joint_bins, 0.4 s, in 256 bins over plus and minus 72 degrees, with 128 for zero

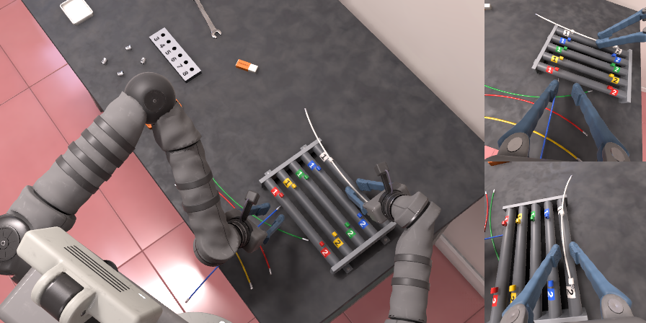R joints 45 38 -43 80 -118 81 -75, 633 -175 51, 21 64 -74, 95 -31 0, 19. L joints 105 -3 -129 124 -164 91 110, 444 -44 88, 67 -8 -74, -12 -99 0, 29. Camera 39 -349 1539, 30 28 -91, 58 -81 -6

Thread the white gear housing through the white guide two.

128 128 128 128 128 128 128 0 128 128 128 128 128 128 128 60
